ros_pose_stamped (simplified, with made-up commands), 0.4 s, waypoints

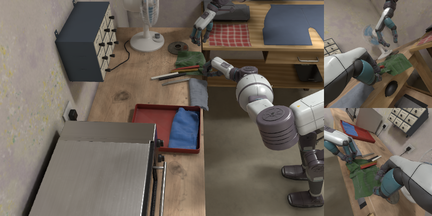R 734 -357 918, 6 5 -100, 76 64 8, 25, tips 22 34 153, 30 79 155, 6 81 154. L 693 -178 845, 50 -35 -79, -66 44 -61, 0, tips 21 -48 153, 31 -64 155, 6 -61 154. Base. Camera 791 1004 1855, 9 -67 -74, -100 -9 -4
right_pose: {position: {x: 0.7337, y: -0.3568, z: 0.9183}, orientation: {x: 0.421, y: 0.906, z: 0.037, w: 0.015}}
right_gripper: {position: 0.0255}
right_thumb: {thumb_x: 0.0216, thumb_y: 0.0342, thumb_z: 0.1531}
right_index: {index_x: 0.0301, index_y: 0.0794, index_z: 0.1546}
right_middle: {middle_x: 0.0059, middle_y: 0.0808, middle_z: 0.1543}
left_pose: {position: {x: 0.6929, y: -0.1779, z: 0.8446}, orientation: {x: -0.444, y: 0.836, z: -0.287, w: 0.148}}
left_gripper: {position: 0.0000}
left_thumb: {thumb_x: 0.0207, thumb_y: -0.0481, thumb_z: 0.1534}
left_index: {index_x: 0.0307, index_y: -0.0636, index_z: 0.1552}
left_middle: {middle_x: 0.0063, middle_y: -0.0607, middle_z: 0.1541}
base: {forward: 0.0000, left: 0.0000, turn_left: 0.000}

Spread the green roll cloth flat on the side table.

right_pose: {position: {x: 0.7583, y: -0.3415, z: 0.8698}, orientation: {x: 0.452, y: 0.892, z: 0.003, w: 0.006}}
right_gripper: {position: 0.0212}
right_thumb: {thumb_x: 0.0217, thumb_y: 0.0382, thumb_z: 0.1523}
right_index: {index_x: 0.0300, index_y: 0.0774, index_z: 0.1537}
right_middle: {middle_x: 0.0058, middle_y: 0.0794, middle_z: 0.1538}
left_pose: {position: {x: 0.6924, y: -0.1780, z: 0.8447}, orientation: {x: -0.443, y: 0.836, z: -0.287, w: 0.148}}
left_thumb: {thumb_x: 0.0231, thumb_y: -0.0640, thumb_z: 0.1479}
left_index: {index_x: 0.0293, index_y: -0.0513, index_z: 0.1503}
left_middle: {middle_x: 0.0066, middle_y: -0.0565, middle_z: 0.1520}
base: {forward: 0.0002, left: -0.0001, turn_left: 0.000}
